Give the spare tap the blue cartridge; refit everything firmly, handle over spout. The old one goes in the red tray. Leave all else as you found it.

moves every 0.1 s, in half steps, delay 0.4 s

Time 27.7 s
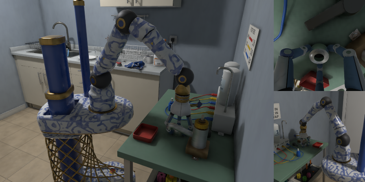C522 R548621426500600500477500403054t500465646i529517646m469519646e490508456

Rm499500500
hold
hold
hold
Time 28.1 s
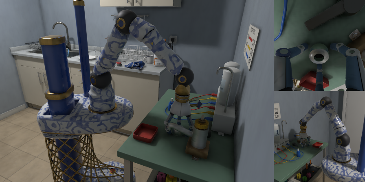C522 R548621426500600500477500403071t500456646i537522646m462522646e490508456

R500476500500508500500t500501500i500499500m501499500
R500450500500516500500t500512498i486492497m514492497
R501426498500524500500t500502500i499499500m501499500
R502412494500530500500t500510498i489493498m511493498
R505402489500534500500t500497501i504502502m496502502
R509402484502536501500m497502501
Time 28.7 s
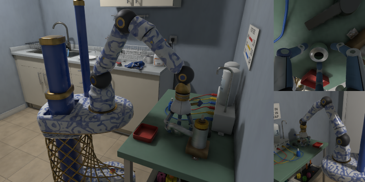C522 R548616426500600500472500404065t500459646i535520646m465520646e488507458

R512406472502536501500
R518412459502534501500i503502500
R527426443499534502500
R533444428499536502500
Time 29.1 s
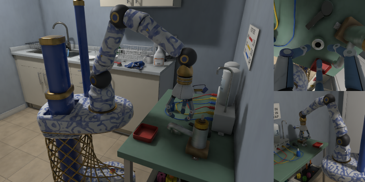C522 R549596424501600500450500414058t500462646i532518646m468518646e483503463

R538470417500536500500
R539496413500536500500e553550440
R533536428500536500500
R523566448500534500500
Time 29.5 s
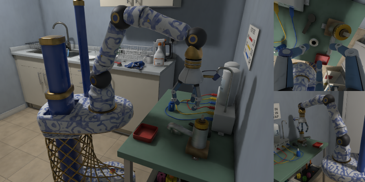C522 R554580413500600500429500430063t500461647i535520647m466520646e487506459

R512570474498526499500
R505556491498518499500t500503500i498499500m502499500
R501532498498510499500t500509500i493496500m507496500
R500512500t500511500i490494500m510494500
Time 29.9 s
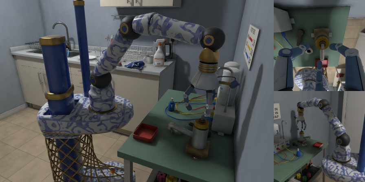C522 R560586398500600501413500450063t500460647i535520647m466520646e497516449

Rt500505499i493496499m507496499
R500500500t500521492i475485489m525485489
Rt500534482i460477472m539477472
Rt500538477i455474464m544475464
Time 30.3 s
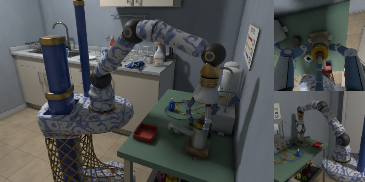C522 R561593397500600500409500458050t500468647i529517647m471517647e498517448

Rt500536478i457474465m543476465
Rt500534480i458475467m541476468
Ri459474468
hold
hold
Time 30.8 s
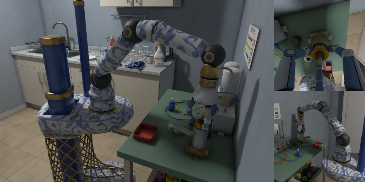C522 R561594397500600500409500458041t500473645i526516646m475514645e498517448

R500498500500456500500
R500498500500412500500
R500498500501394498500
R501498498501392498500
R501498498500392500500
R501498498500392500500t500534481m542478468e485504479
R501498498501392498500
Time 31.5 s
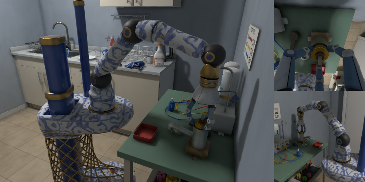C522 R561594397500600500434500425041t500473645i525516646m475514645e497517446

R501498498501392498500
R502498499500392500500
R502498499500392500500
R502498501500390500500
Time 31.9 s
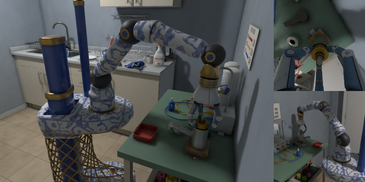C522 R561594397500600500507500400041t500473645i525516646m475514645e494517443

R502498501501390498500t500534481i460474469m542479469
R504498501501392498500e488510478
R504498501500392500500
R504498501500392500500
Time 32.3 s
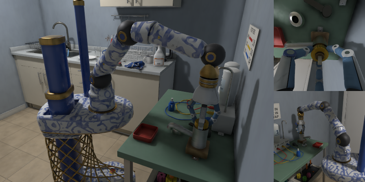C522 R560594397500600500576500435041t500473645i525516646m475514645e492518440

R503498503500392500500
R501498502500392500500t500533481i460474469m540478470
R501498502500390500500
R501498502502390501500
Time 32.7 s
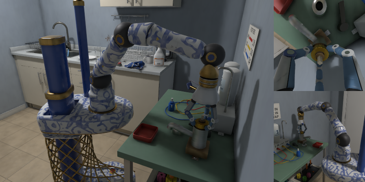C522 R560594396500600500600500509041t500472645i526515646m476514645e490520436

R501498504502392501500e488512476
R501498504500392500500t500534481i459474468m541478469
R499498502501392498500
R499498502500390500500
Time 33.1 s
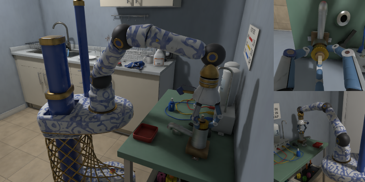C522 R561594396500600500563500578041t500472645i526515646m476514645e488522432

R499498502500398500500
R499498502500436500500
hold
hold
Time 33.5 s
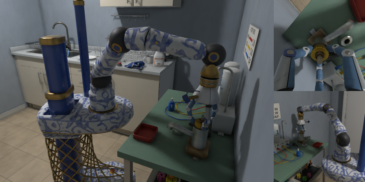C522 R561594396500600500488500599041t500472645i526515646m476514645e486524428

R498498501500500500500
hold
Rt500527487i466479478m533482479
R498494501t500510496i487492495m513493495
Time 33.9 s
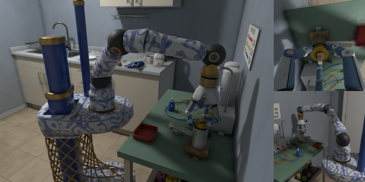C522 R561594396500600500452500588041t500472645i526515646m476514645e485525427

R498488499t500499500i500500501m500500501
Rt500499500i501501500m499501500
R498492499500508500500t500499499i501501499
R498496501500544500500t500499500i501500499m500501499
R499500502500584500500t500498500i503501500m499501499
R500500500500606500500t500498500i502501500e507494512
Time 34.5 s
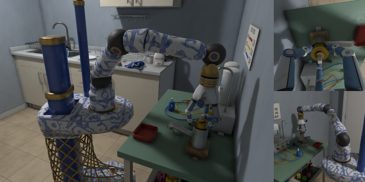C522 R561592396500600500452500588046t500470646i528516647m473515647e485525427

R500500500502610501500
R500500500502610501500m498501500
R500498500500608500500t500499500
R500498500500608500500
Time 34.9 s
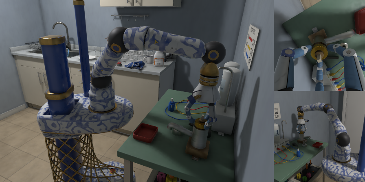C522 R561592397500600500501500600050t500467646i530516646m473517646e486523430

R500500500500608500500t500499501i501501501m498500501
R500500500499610502500t500498501m498500501
R500500500499610502500
R500500500500610500500e507494512
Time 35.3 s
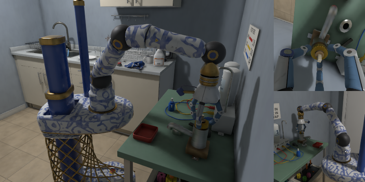C522 R561592396500600500573500569052t500466645i530517646m471518646e488521433

R500498500500608500500
R500500500500608500500
R501500502500608500500
R500500500500610500500
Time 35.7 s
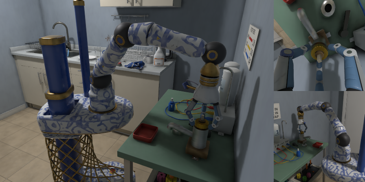C522 R561592397500600500600500495055t500464646i531518647m469518646e491519437

R498498499500610500500
R500500500500608500500
R500500500500608500500e507498510
R500500500500608500500
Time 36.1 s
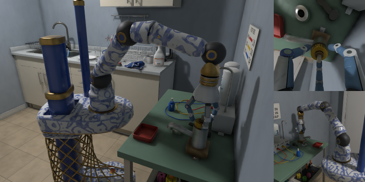C522 R561592396500600500566500425056t500464646i531518647m469518646e493518441

R498500499500610500500
R499500502500610500500
R500500500502608501500
R500498500502608501500
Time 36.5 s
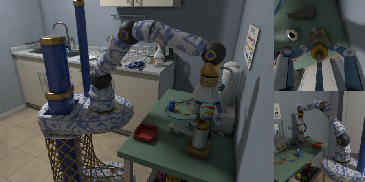C522 R561592396500600500492500400056t500464646i531518647m469518646e495517444

R500498500499608502500t500502500i497498500m502499500
R500500500499608502500t500505500i495497500m504498500
R500500500500602500500m504498500e507500510
R500500500500566500500t500505500i495497500m504498500
